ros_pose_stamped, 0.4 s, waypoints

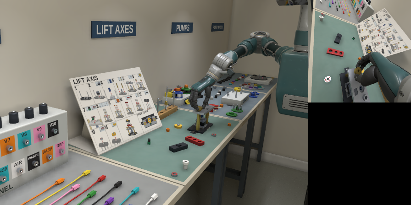R 433 -37 120, -1 -1 -100, 67 75 -1, 18, tips 15 32 124, 24 65 125, 6 65 124, -10 40 61, -21 40 55. Base. Camera -11 1234 504, 45 -85 -27, -87 -48 5
pose: {position: {x: 0.4327, y: -0.0373, z: 0.1196}, orientation: {x: -0.357, y: -0.934, z: 0.006, w: 0.002}}
gripper: {position: 0.0180}
thumb: {thumb_x: 0.0150, thumb_y: 0.0317, thumb_z: 0.1236}
index: {index_x: 0.0243, index_y: 0.0647, index_z: 0.1255}
middle: {middle_x: 0.0061, middle_y: 0.0647, middle_z: 0.1242}
ring: {ring_x: -0.0097, ring_y: 0.0402, ring_z: 0.0608}
little: {little_x: -0.0212, little_y: 0.0396, little_z: 0.0553}
base: {forward: 0.0000, left: 0.0000, turn_left: 0.000}

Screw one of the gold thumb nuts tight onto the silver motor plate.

pose: {position: {x: 0.4315, y: -0.0358, z: 0.1160}, orientation: {x: -0.536, y: -0.844, z: 0.008, w: 0.005}}
gripper: {position: 0.0033}
thumb: {thumb_x: 0.0165, thumb_y: 0.0427, thumb_z: 0.1206}
index: {index_x: 0.0231, index_y: 0.0570, index_z: 0.1235}
middle: {middle_x: 0.0061, middle_y: 0.0605, middle_z: 0.1229}
ring: {ring_x: -0.0097, ring_y: 0.0414, ring_z: 0.0568}
little: {little_x: -0.0210, little_y: 0.0403, little_z: 0.0526}
base: {forward: -0.0001, left: -0.0001, turn_left: 0.000}
